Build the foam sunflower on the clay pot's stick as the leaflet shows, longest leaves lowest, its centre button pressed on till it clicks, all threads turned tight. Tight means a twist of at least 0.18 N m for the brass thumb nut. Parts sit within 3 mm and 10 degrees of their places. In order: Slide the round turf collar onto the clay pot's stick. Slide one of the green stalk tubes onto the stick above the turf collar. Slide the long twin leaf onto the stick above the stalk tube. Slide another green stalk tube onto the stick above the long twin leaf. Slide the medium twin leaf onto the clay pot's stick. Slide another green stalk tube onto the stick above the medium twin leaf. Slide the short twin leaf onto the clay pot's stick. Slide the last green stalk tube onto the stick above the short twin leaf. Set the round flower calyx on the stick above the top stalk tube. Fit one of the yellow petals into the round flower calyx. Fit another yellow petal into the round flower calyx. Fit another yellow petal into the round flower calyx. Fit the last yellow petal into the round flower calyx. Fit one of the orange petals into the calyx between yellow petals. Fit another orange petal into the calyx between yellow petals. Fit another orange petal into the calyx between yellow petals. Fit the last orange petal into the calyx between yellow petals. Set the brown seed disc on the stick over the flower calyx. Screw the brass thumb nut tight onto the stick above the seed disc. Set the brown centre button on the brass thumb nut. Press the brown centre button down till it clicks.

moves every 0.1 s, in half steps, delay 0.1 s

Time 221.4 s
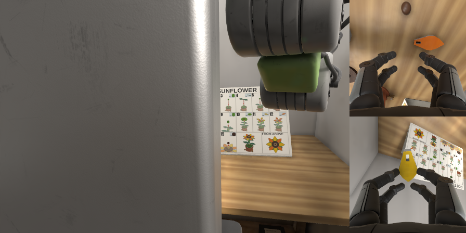C515 R606510454493592539402500481035t518476647i518526647m482514644r482485644e573494377 L444583464500600500497500600048t519532647i518468647m482468646r482532646e439534388

R375492526505472503500
R376496526505472503500t500506498i500490497m500501500r500499500
R378494523505474505500i500491498m500502500r500498500
R378494523505474505500i500490498m500501500r500499500
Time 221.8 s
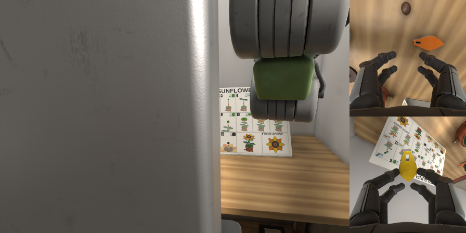C515 R581508460484590540407500462035t518476647i518526646m482514644r482485644e562497379 L444583464500600500497500600048t519532647i518468647m482468646r482532646e439534388

R378494525505474505500i500492498m500501500r500498500
R378494523505474505500t500504499i500494499m500503501r500496501
R377496520505472503500
R377498511505472503500m500503501
